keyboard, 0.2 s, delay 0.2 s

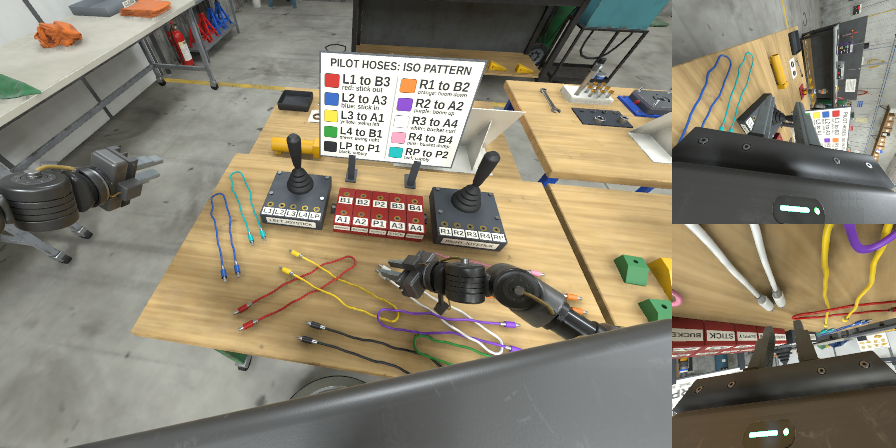R 142 630 325, -56 67 49, -66 0 -75, 27. L -401 386 447, 19 44 88, 52 -81 29, 27. Base. Head -10 53. Camera 691, 0 80 60, 100 0 0

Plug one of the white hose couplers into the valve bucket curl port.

R> f11 s2 x8
